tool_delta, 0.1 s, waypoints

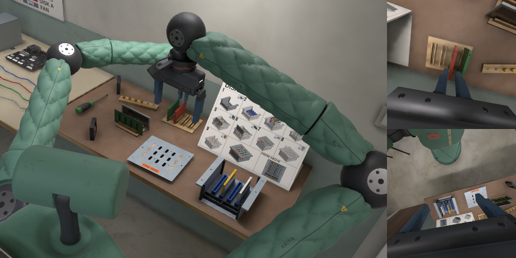R 28 551 785, 0 100 0, -83 0 56, 110. L 72 912 1388, 0 100 0, -89 0 45, 18. Base. Camera 1034, 8 61 79, 99 -13 0

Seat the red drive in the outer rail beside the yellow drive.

R500500500500500500500 L502500504 B500500501
